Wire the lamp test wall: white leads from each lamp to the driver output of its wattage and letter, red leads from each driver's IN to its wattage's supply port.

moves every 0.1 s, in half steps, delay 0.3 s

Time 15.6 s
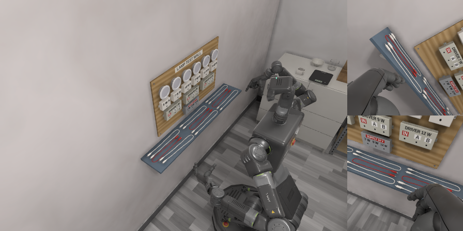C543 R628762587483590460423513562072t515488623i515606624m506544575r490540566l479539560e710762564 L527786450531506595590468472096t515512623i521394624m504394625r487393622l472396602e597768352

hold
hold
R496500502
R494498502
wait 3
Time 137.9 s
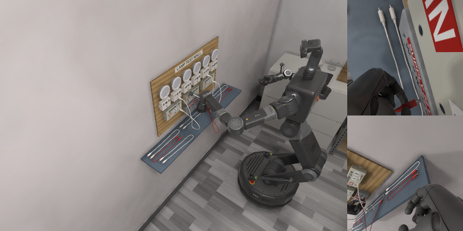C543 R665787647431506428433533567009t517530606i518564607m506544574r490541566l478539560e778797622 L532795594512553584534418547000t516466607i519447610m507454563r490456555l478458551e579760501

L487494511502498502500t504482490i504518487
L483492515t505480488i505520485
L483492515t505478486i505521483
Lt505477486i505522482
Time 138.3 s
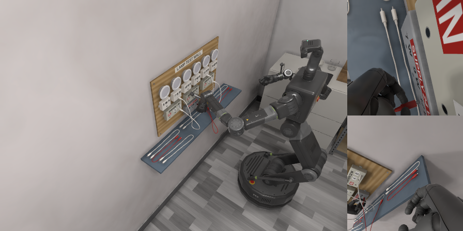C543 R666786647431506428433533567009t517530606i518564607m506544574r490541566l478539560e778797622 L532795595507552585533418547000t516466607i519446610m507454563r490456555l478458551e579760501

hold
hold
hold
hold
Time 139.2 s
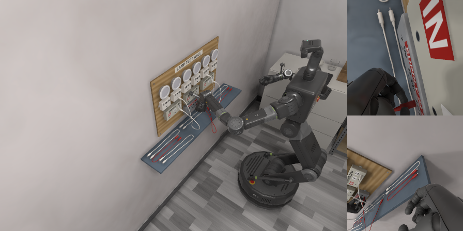C543 R666786647431506428433533567009t517530606i518564607m506544574r490541566l478539560e778797622 L530795596506552585534418547000t515465607i519446610m507454563r490456555l478458551e579760502

hold
Lt502488494i502513492
Lt499500500i500501500
Lt500501500i500499500
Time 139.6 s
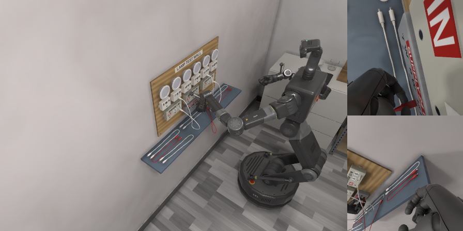C543 R665787647431506428433533567009t517530606i518564607m506544574r490541566l478539560e778797622 L531795596506551586534418547000t517465607i519446610m507454563r490456555l478458551e579760501

Lt500502500i500498500
Lt500502499i500498499
Lt500503500i500498499
Lt500507500i499490498m500501504r500502504l500502503
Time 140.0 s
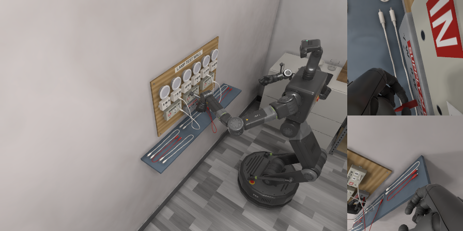C543 R665787647431506428433533567009t517530606i518564607m506544574r490541566l478539560e778797622 L531795595506551586534418547002t517467608i519444611m507454563r490456555l478458551e579760501

Lt500504500i498491498m500502507r500501504l500501503
Lt501500499i499495498m500502507r500502507l501502506
Lm499501507r500500504l500500504
L501492488i500501500r500500503l500500503
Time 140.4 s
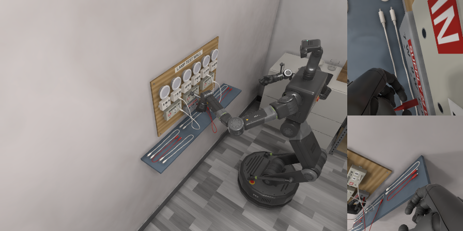C543 R665787647431506428433533567009t517530606i518564607m506544574r490541566l478539560e778797622 L531795595506551586534418547011t517472607i519438609m507455565r490458558l478459552e579760501

L501482470t500499500i500501500r500500502l500500502
L502478464
L501486478m500500501r500500502
Lr500501501l501500501
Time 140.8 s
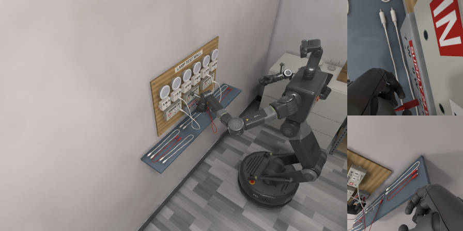C543 R665787647431506428433533567009t517530606i518564607m506544574r490541566l478539560e778797622 L531794594506551586534418547010t518471606i518435608m506457573r490458563l478460557e579760500

Lr500501501
L500500502r500501501l501501501
hold
hold
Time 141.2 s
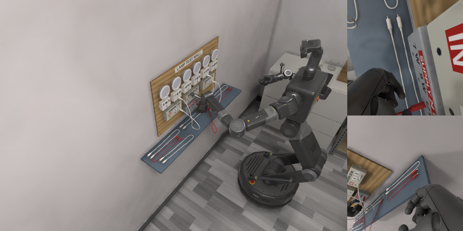C543 R665787647431506428433533567009t517530606i518564607m506544574r490541566l478539560e778797622 L531792590506551586534418547009t517470607i518435608m506457574r490459565l478460559e580759496

L519496481t500495500i500505500
L540492462
L565484443496504504500i500505500e522474419
L581474442494510510500i500505500
L586466456485522521500t500499500
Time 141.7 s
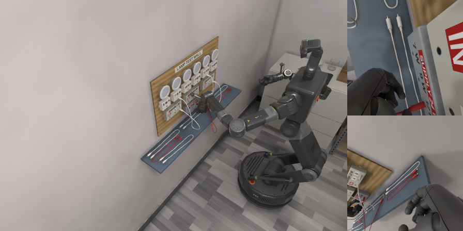C543 R665787647431506428433533567009t517530606i518564607m506544574r490541566l478539560e778797622 L532792589506551586534418546007t517469607i518436608m506457574r490460566l479461560e580759495

L579462479479532533500t500499500
L572458497474538539500t500501500i500501499
L570458505474538541500t501499499i501504498m500499499r500500499l500500499
L564466511474538539500t500499500i500500499m500499500r500500501l500499500
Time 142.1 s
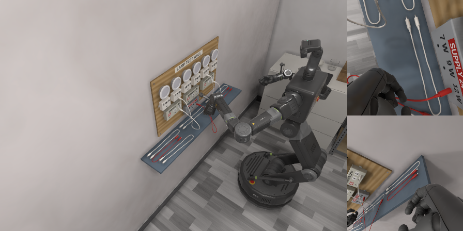C543 R665786647431506428433533567009t517530606i518564607m506544574r490541566l478539560e778797622 L546788579508556583542423548000t517465607i518442609m506457574r490460566l479461560e584753480

L551478516474538539500t500498499i500502499r500500501l500499500
L533498523474538539500t500499500i500499500m500500501r500500501l500500501
L515518531474538541500t500499500
L494536540474538541500i500499501
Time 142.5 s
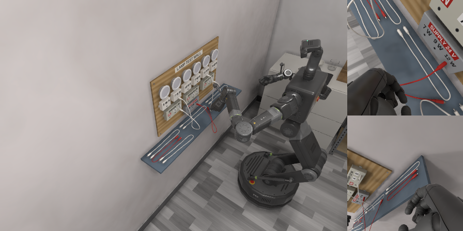C543 R666787647431506428433533567009t517530606i518564607m506544574r490541566l478539560e778797622 L560781578509571570572447545000t518464606i519445607m506456573r490460565l479461559e584750480

L480550547474536539500
L470564553476534537500
L467572559481530533500e492528550
L461586566487520521500
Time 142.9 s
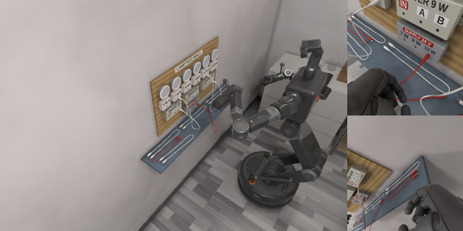C543 R666787647431506428433533567009t517530606i518564607m506544574r490541566l478539560e778797622 L564784583504584554592476530000t518463606i519444607m506457574r490460566l479461560e581753487

L457592572
L459586564
L468566551
L481536527
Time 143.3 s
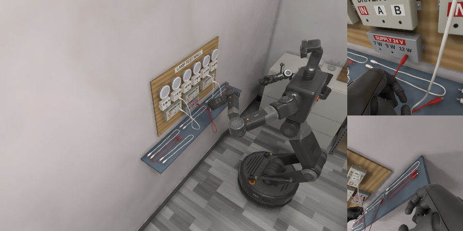C543 R666787647431506428433533567009t517530606i518564607m506544574r490541566l478539560e778797622 L559795591496591542599498514000t518463606i519443608m506457574r490460566l479461560e579759498

hold
hold
hold
hold
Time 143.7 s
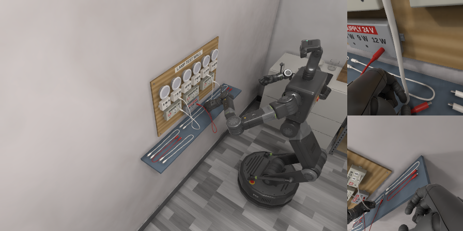C543 R665787647431506428433533567009t517530606i518564607m506544574r490541566l478539560e778797622 L551811603495591541599500512000t518463606i519443608m506457574r490460566l479461560e580766507

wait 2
L499508512t500506501i499494500
L499518522502498500500t500508502i499493500
L499526530t500506501
L499528526t500503499
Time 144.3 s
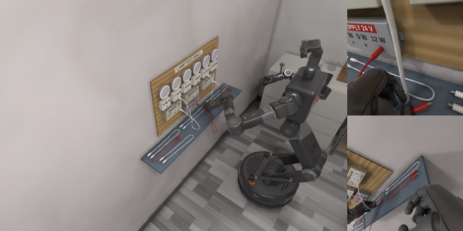C543 R665787647431506428433533567009t517530606i518564607m506544574r490541566l478539560e778797622 L551811603495591541599500512000t518463606i519443608m506457574r490460566l479461560e580766507

L497532518e503510518
L500534506e504508508
L498524500
hold
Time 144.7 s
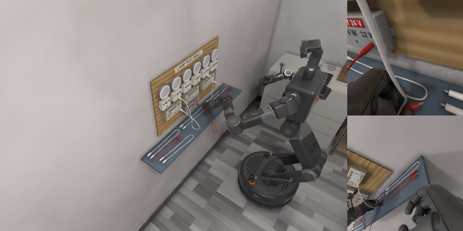C543 R666787647431506428433533567009t517530606i518564607m506544574r490541566l478539560e778797622 L551815608495591542599500513008t518470607i518436608m506456574r490460566l479461560e580769512

L502506500500500500500
hold
hold
Lt500496501i500505500
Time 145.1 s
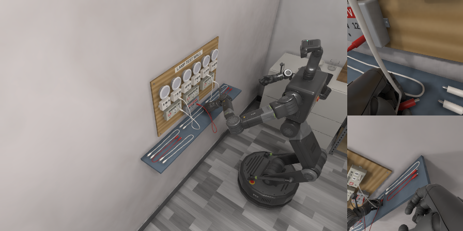C543 R666787647431506428433533567009t517530606i518564607m506544574r490541566l478539560e778797622 L551819609494590542599500513009t518470606i518437608m506456574r490460566l479461560e581770513

hold
Lt500496500
Li501505500
Lt500498500i501505500
Lt499498500i500505500
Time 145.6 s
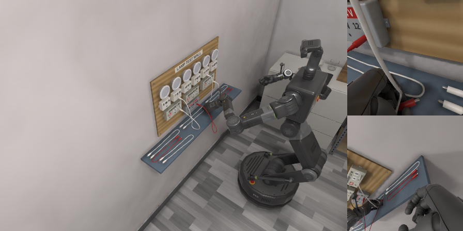C543 R666787647431506428433533567009t517530606i518564607m506544574r490541566l478539560e778797622 L551819609494590543599501513005t518468607i518439608m506457574r490460566l479461560e581770513

L502506500t500502500i500501499
Lt500493496i501508495m500500499r500500498l500500498
Lt501485492i503515491m500500497r500500497l501500497
Lt502480489i504519488r500500497
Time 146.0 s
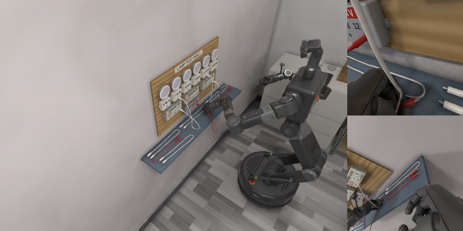C543 R666787647431506428433533567009t517530606i518564607m506544574r490541566l478539560e778797622 L550819609494590543599501513001t518465607i518442609m506457574r490460566l479461560e581770513

Lm500500497r500500497l501499497
Lm500500497r500500497
Lt502481488i504519487m500500497r500500497l500500498
Lm500500497r500500497l500500498
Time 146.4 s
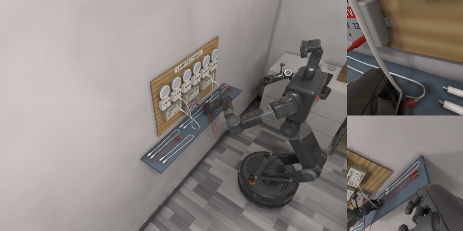C543 R666787647431506428433533567009t517530606i518564607m506544574r490541566l478539560e778797622 L550819609494590542599501513000t518464606i519443607m506457571r490460563l479461557e581770513

L502492500m500500497l500500498
L502466500m500500497r500499497l500499498
L500454500
L500464500t502484491i504517490m500500497r500499498l500499498
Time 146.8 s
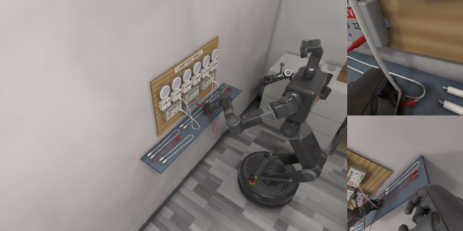C543 R666787647431506428433533567009t517530606i518564607m506544574r490541566l478539560e778797622 L550819609494590542599501513000t518463606i519443608m506456567r490460560l479460554e581770513

Lt501489494i502513493r500499498l500499498
Lt501491495i502511494m500499498
L498500500r499499499l500499499
Lm500499499r499498499
